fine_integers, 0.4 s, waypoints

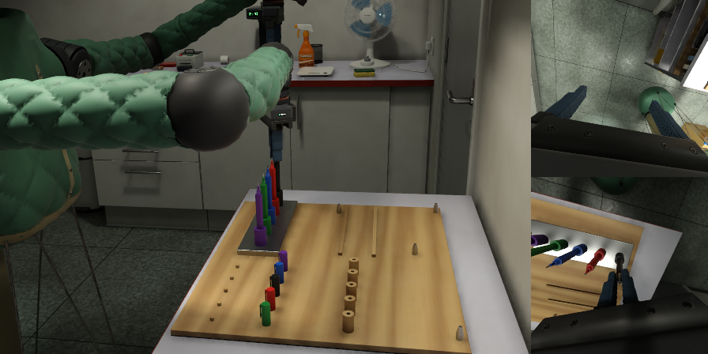R 620 180 147, -1 0 -100, -44 90 0, 10. L 538 692 319, 0 0 -100, 0 -100 0, 110. Base. Camera 842 -1095 555, -18 92 -34, 98 18 -4
62006,17961,14698,7072,-30546,10,1015,53753,69231,31910,31408,19,-28,11000,0,0,0

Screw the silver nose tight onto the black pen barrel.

62021,17991,14660,-7062,-30582,-19,15,53765,69183,31968,31420,15,-24,11000,-1,-1,3
